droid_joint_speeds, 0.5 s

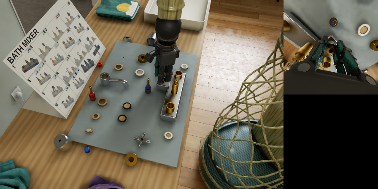R joints 125 -2 6 123 -61 -4 68, 569 -162 84, 0 0 -100, -3 -100 0, 27. Torso joints 814. Camera 845 462 797, -18 -60 -78, -96 29 0

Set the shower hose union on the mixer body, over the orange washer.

[-0.02, -0.01, -0.01, -0.01, 0.01, 0.01, -0.01, 1.00, 0.000]
